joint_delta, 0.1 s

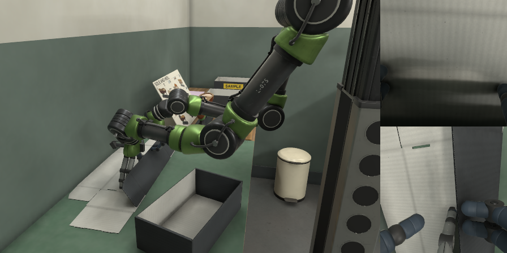R joints -18 5 102 -19 -53 -158, 598 -94 78, 28 0 -96, -96 0 -28, 39, tips 0 -29 129, 12 27 130, -12 27 130. L joints -14 25 68 38 -83 100, 608 20 15, 4 1 -100, -4 -100 -1, 126, tips 0 75 145, 12 -74 146, -12 -74 146. Torso joints 642. Base. Camera 186 905 552, 22 -92 -34, -97 -23 0

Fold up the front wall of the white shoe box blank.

R515537486519482475499t500501500i500500501m500499501 L492497493485502501491t500493502i500500500m500502501 B500500500
